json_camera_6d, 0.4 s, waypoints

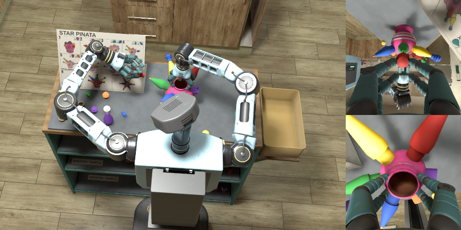R 38 -148 1897, -4 52 85, 97 23 -9, 53, tips 18 -35 131, 19 34 131, -19 34 131, -19 -35 131. L -157 -204 1861, 85 38 36, 15 -84 52, 22, tips 19 18 131, 19 -20 131, -19 -17 131, -19 19 131. Base. Camera 2566, 4 -52 -85
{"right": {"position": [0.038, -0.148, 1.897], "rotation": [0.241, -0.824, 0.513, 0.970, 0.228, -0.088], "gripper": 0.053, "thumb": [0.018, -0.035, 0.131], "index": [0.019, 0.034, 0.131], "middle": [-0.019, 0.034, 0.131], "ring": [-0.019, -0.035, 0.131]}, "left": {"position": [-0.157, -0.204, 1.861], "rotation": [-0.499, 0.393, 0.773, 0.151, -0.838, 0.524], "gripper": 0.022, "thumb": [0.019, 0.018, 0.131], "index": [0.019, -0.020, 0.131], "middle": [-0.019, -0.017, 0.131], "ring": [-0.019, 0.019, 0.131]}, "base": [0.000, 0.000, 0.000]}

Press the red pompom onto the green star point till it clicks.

{"right": {"position": [0.040, -0.144, 1.901], "rotation": [0.242, -0.822, 0.515, 0.969, 0.227, -0.095], "gripper": 0.039, "thumb": [0.018, -0.022, 0.128], "index": [0.022, 0.015, 0.128], "middle": [-0.016, 0.015, 0.128], "ring": [-0.016, -0.014, 0.126]}, "left": {"position": [-0.138, -0.196, 1.870], "rotation": [-0.502, 0.391, 0.771, 0.159, -0.835, 0.527], "gripper": 0.019, "thumb": [0.019, 0.016, 0.130], "index": [0.019, -0.019, 0.131], "middle": [-0.019, -0.017, 0.131], "ring": [-0.019, 0.019, 0.131]}, "base": [0.000, 0.000, 0.000]}
